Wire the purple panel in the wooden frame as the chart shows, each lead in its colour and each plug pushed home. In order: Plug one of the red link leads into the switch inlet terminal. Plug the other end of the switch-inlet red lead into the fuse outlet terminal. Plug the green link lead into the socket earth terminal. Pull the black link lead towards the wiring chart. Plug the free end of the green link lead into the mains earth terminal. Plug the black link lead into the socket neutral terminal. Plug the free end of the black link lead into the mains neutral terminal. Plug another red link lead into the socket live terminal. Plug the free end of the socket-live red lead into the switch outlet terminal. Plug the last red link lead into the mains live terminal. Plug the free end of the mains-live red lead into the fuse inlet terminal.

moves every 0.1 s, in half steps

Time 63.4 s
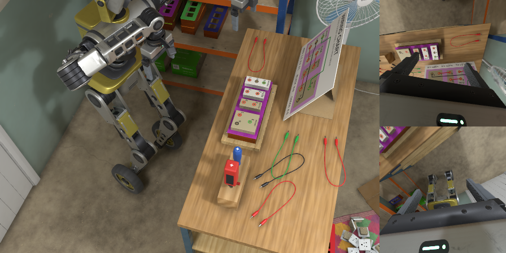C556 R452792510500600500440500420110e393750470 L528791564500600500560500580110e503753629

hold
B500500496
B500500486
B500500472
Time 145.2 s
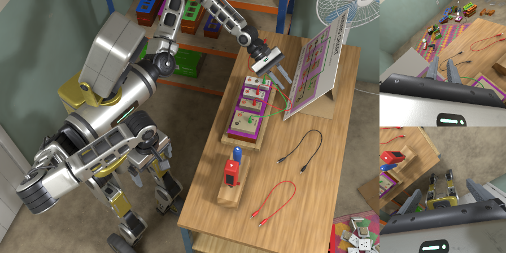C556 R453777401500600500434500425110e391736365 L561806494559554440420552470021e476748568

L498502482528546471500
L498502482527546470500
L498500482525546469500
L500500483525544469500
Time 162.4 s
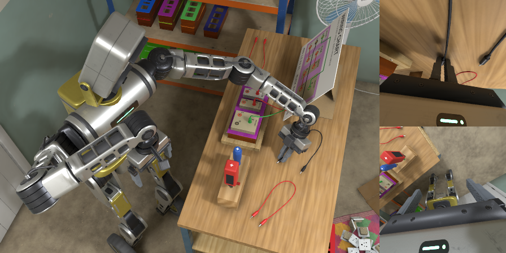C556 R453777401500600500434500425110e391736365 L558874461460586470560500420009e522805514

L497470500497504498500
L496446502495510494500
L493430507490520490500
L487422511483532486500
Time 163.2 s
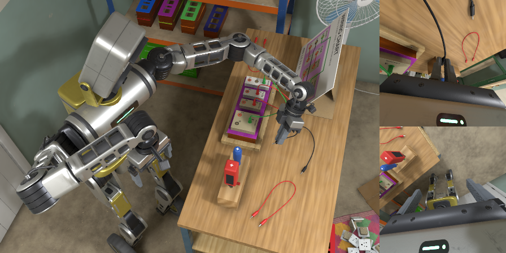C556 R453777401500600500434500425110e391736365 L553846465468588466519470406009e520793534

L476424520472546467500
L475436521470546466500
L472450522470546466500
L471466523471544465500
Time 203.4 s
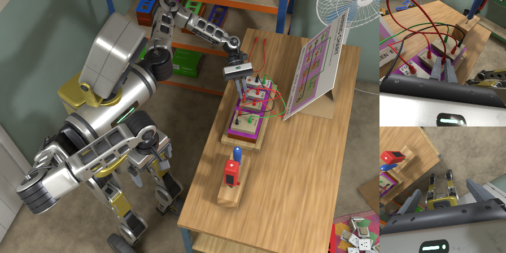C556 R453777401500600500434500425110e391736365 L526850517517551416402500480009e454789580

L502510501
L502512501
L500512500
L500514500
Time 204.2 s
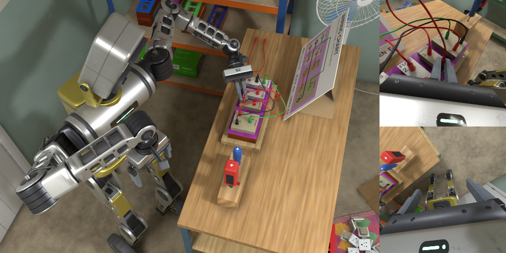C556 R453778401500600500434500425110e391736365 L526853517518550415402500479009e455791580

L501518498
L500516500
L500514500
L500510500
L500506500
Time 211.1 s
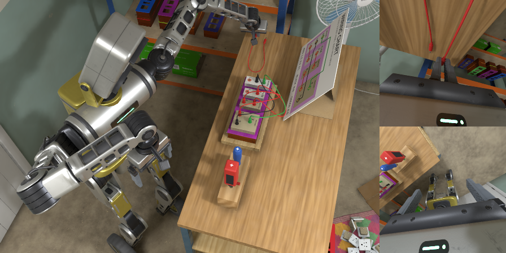C556 R453778401500600500434500425110e391736365 L547862617519590540404509525009e480773574

L494402457464480474500e411470525
L491398447460482476500
L490402439456486479500
L490416429454490485500
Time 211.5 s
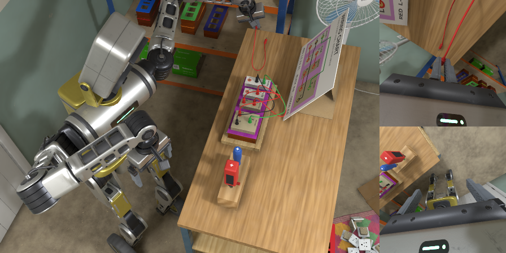C556 R453777401500600500434500425110e391736365 L545840606532593517405531507009e462767578

L488434420451494492500
L488456410447498499500
L487476402442500502500
L486490396439500506500
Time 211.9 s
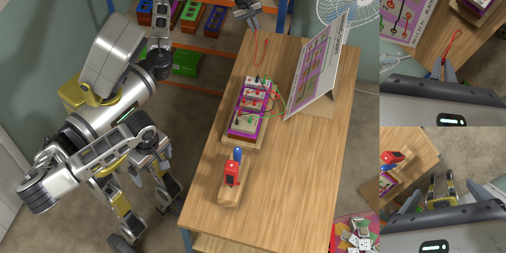C556 R453777401500600500434500425110e391736365 L543829588534592483406533491009e455769579

L484498395439502510500
L486502396439502510500e501548506
L486504399439502510500e504554505
L487506402439502513500
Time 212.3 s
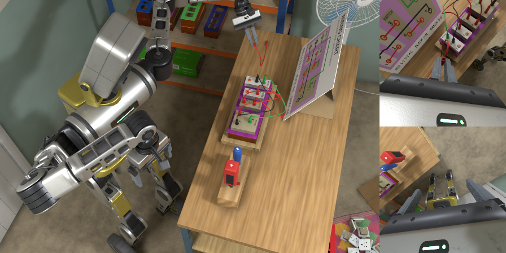C556 R453777401500600500434500425110e391736365 L539829566528577443404520480009e454778580

L485510408443504514500
L487520422453504513500
L492534440465504512500
L494550461477504508500
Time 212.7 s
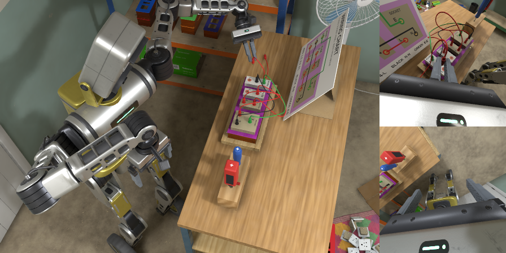C556 R453777401500600500434500425110e391736365 L537834548520555419402503478009e457787580

L496560478488502503500
L499560492494500501500
L500552497
L500530500
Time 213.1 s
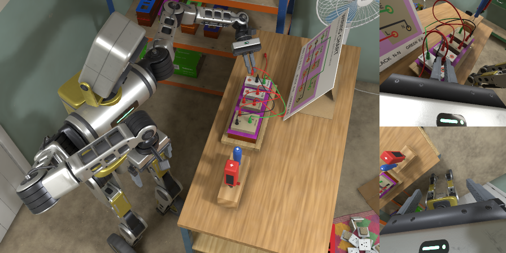C556 R453777401500600500434500425110e391736365 L536846545518550415402500479009e460794579

hold
hold
hold
hold
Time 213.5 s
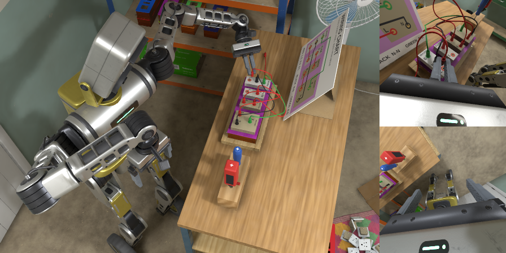C556 R453777401500600500434500425110e391736365 L536847545518550415402500479009e460794579

L497502500
L491502499500502500500
L490504497
L490504497498500499500
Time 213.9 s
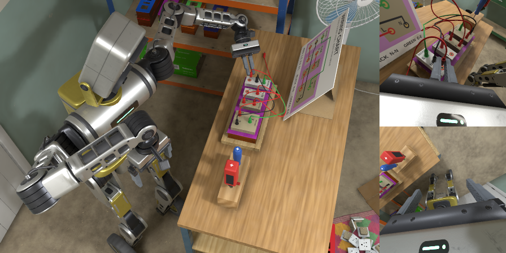C556 R453777401500600500434500425110e391736365 L535848545518550415402500480009e459794579

L491504499
L496504499
L500508500
L500510500
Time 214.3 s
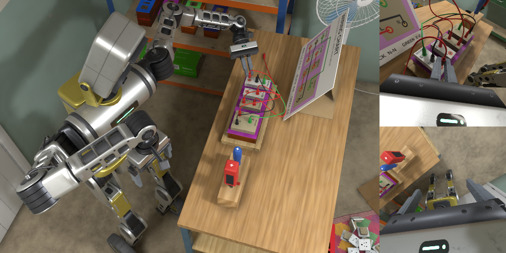C556 R453777401500600500434500425110e391736365 L534849545518549415402500479009e458795579

L500510500
L499512502
L500514500
L500514500
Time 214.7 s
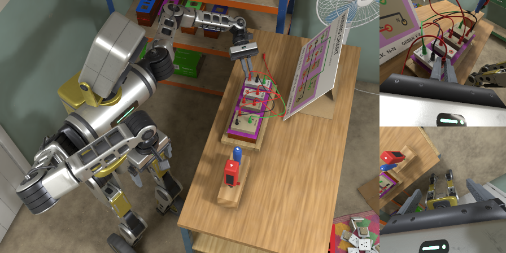C556 R453777401500600500434500425110e391736365 L534851545518549415402501479009e459796579

L500516500
L500516500
L500520500
L500522500
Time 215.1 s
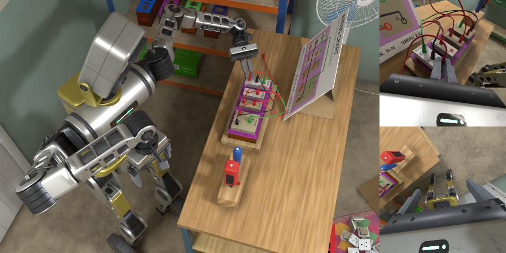C556 R452777401500600500434500425110e391736365 L534852545519548414402501479009e459797578

L500520500
L500520500
L500518500
L500514500
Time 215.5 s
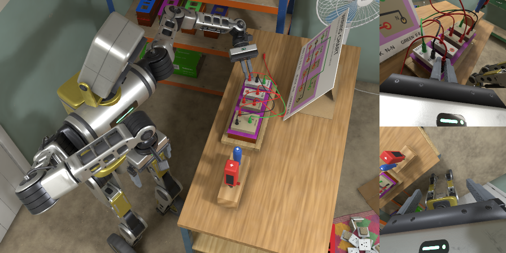C556 R452778401500600500434500425110e391736365 L534853545519547414402501479009e460798578

L500510500
L500506500
L500504500
hold
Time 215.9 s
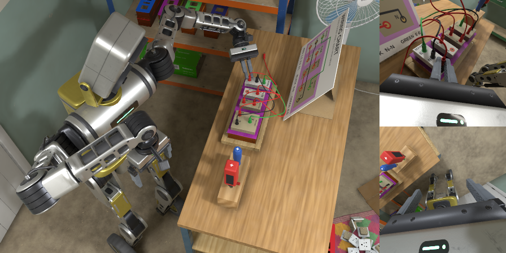C556 R453778401500600500434500425110e391736365 L534853545518549415402500479009e459797578

hold
L500500500500500500500
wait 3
L500500500500500500513
hold
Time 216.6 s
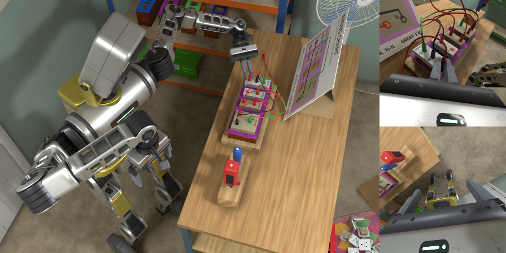C556 R453777401500600500434500425110e391736365 L534853545518549415402500479022e459797578

hold
hold
L499498504
L497488515502500501500
L494474525
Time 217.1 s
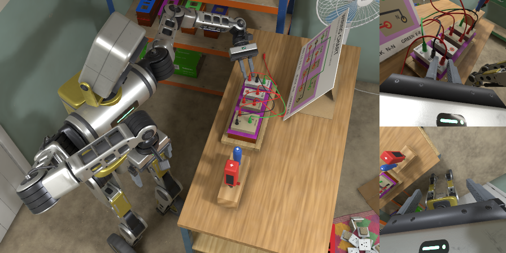C556 R453777401500600500434500425110e391736365 L534853546518549415402500479022e459796579

L494456533503502500500
L499446536507502500500
L505444538516500499500
L512448541527500497500
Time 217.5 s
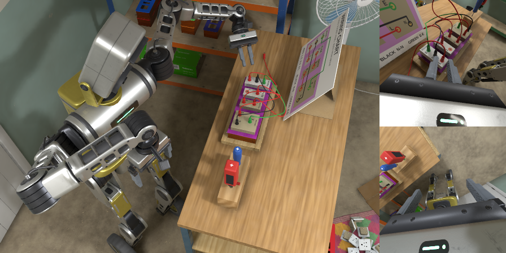C556 R453777401500600500434500425110e391736365 L533841554518555418402502480022e458789580

L519460546541502498500
L527474549551502497500
L531484552556500498500
L533492553557500499500
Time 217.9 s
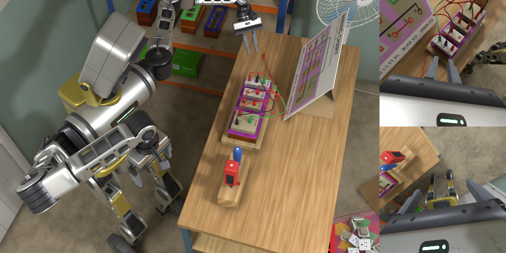C556 R453777401500600500434500425110e391736365 L538835565518580442402510483022e460776580

L532496555557500499500
L532500555558498498500e521458491
L530506554560498499500e525462489
L529516553558500502500
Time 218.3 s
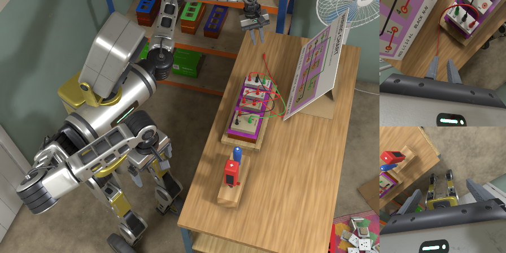C556 R453777401500600500434500425110e391736365 L545835577519597482402517489022e465767577

L527532551557504506500
L527550549557506509500
L526568543554510514500
L522578538552512517500
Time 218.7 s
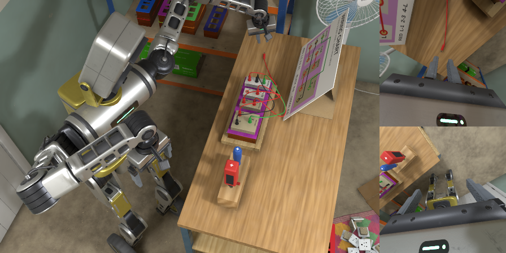C556 R453777401500600500434500425110e391736365 L551845588512597523401512500022e478763573

L517580532544512517500
L510576524535510513500
L506564516523508509500
L503546510514506505500
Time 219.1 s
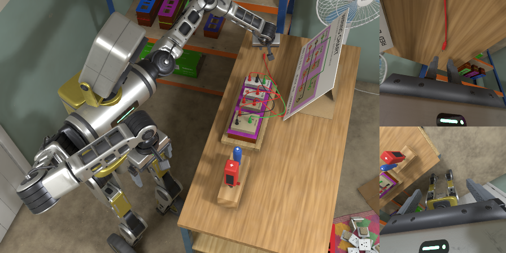C556 R453777401500600500434500425110e391736365 L554861593505588547400501510022e492771567

L499524504
hold
hold
hold
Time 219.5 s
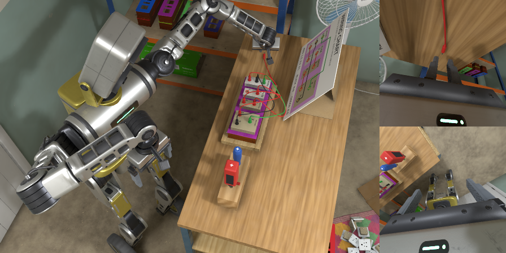C556 R453777401500600500434500425110e391736365 L554864593505587549401500511022e494773567

L502512501
L500524503
L500532503
L500534503503500500500
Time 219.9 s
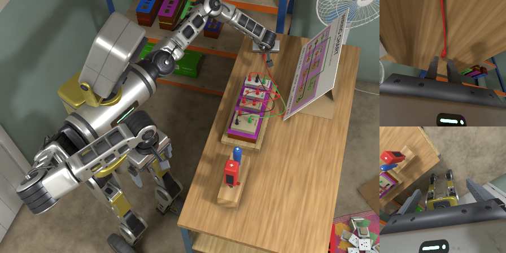C556 R453777401500600500434500425110e391736365 L554869594505587549401500511022e495775566

L500530503
L502526501
L500520500
L500512500
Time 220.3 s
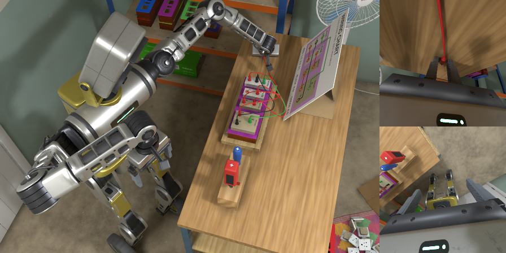C556 R453777401500600500434500425110e391736365 L554874594505586550401500511022e498778564

L500506500
hold
hold
L500504500500500500478
hold
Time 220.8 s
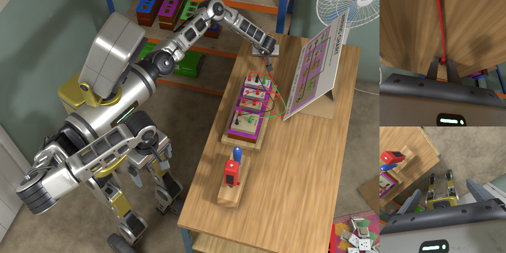C556 R453778401500600500434500425110e391736365 L554874594505586550401500511010e498778564

hold
hold
L500500500
L501486498497500498500
L502466494495502494500
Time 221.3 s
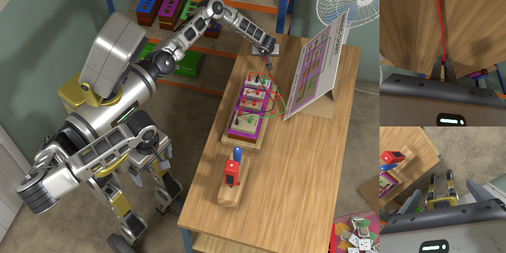C556 R453778401500600500434500425110e391736365 L555872594507587549401501511009e497777564

L502452487489504485500e461460524
L502450480482504477500e449454527
L504456471475506467500e439450527
L506462465469508458500e433452525
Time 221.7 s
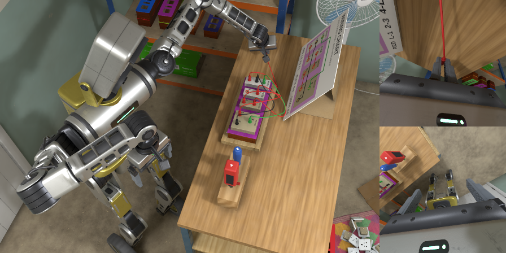C556 R453777401500600500434500425110e391736365 L555862589527590535404524513009e487768570

L504462461465510453500e428462525
L500458458465510450500e421472524
L496454458465508450500e413490526
L489450457467508454500
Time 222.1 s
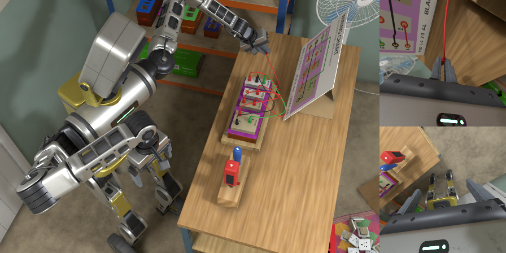C556 R453777401500600500434500425110e391736365 L555854581557581513418556509009e470762575

L478452459470508463500
L468456465471508475500
L472466477477506491500
L479476485482502504500e549410459
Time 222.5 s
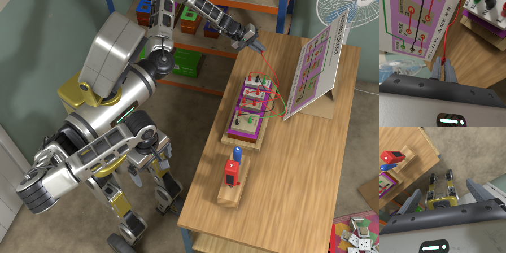C556 R453777401500600500434500425110e391736365 L549843574571570493430571498009e458756575

L483484486483500510500e561420453
L488480486479498512500e566430446
L493476485473494520500e572438438
L498474479467492525500e570450437
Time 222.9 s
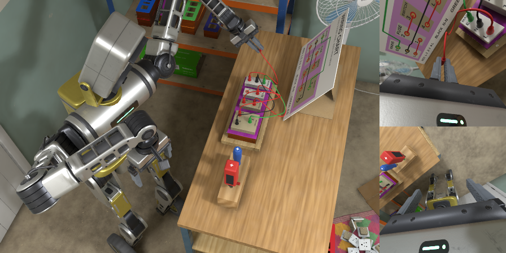C556 R453778401500600500434500425110e391736365 L547839570563576482422561484009e473740563

L505472472459488527500e568466440
L511468464451484524500
L513470455446480520500
L510472445444480516500
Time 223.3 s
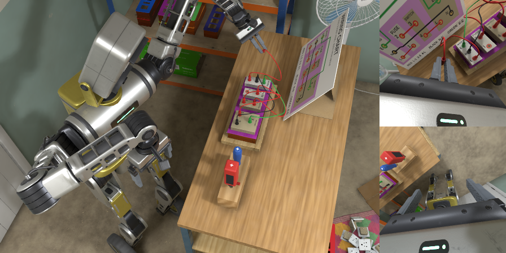C556 R453778401500600500434500425110e391736365 L549832561553575461417536456009e485735553

L496478433443482511500
L480484424445482508500
L462494416452484505500
L449502414458488504500
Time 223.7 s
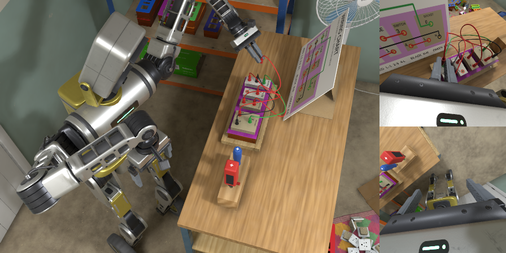C556 R453777401500600500434500425110e391736365 L543830544556559441423511437009e483735555

L442518424469492502500
L446534439479494502500
L460550459489498502500
L478560476494500501500
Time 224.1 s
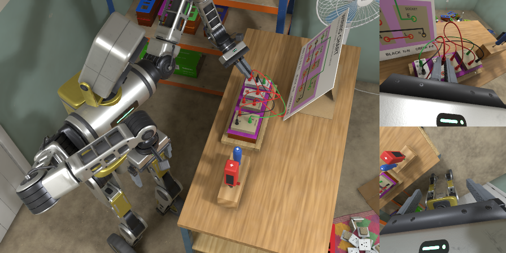C556 R453777401500600500434500425110e391736365 L534836533558551436426501433009e480740560

L488562489e517552527
L495556497
L500534500
hold
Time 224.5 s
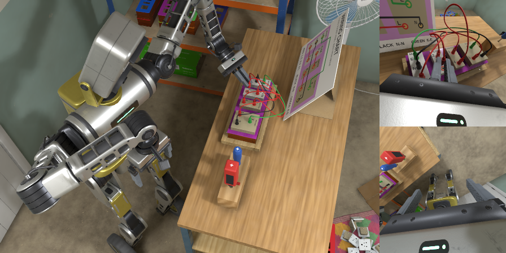C556 R453777401500600500434500425110e391736365 L532848532558550435425500433009e484750565

hold
hold
hold
hold
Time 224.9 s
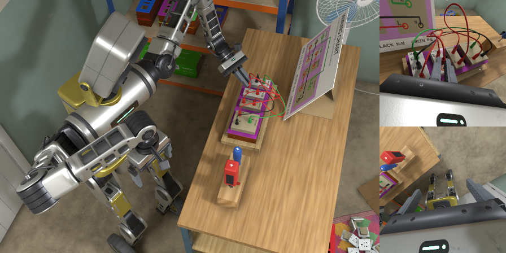C556 R453777401500600500434500425110e391736365 L532847532558550436425500433009e484750565

L497502498
L492502497
L491504496498498499500
L492504494
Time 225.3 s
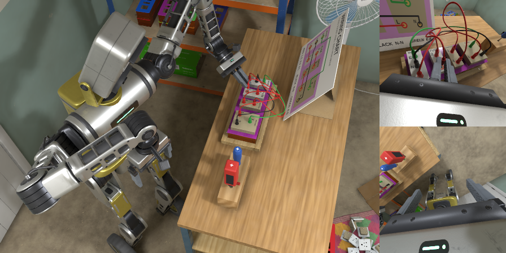C556 R453777401500600500434500425110e391736365 L531848531558550436426500433009e484750565

L495504497
L498506499
L500510500
L500512500
